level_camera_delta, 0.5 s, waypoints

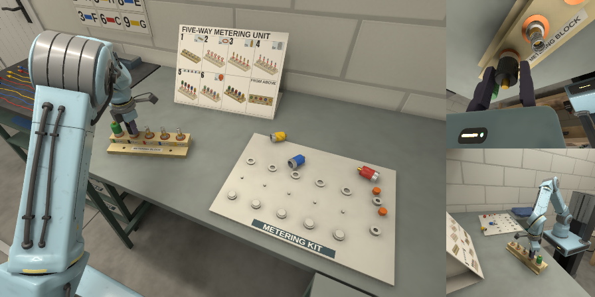R -323 523 633, 1 100 1, 70 0 -71, 37. Base. Camera 599, -4 70 71, 100 5 0

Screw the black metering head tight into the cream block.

R501500506500464500500 B500500500
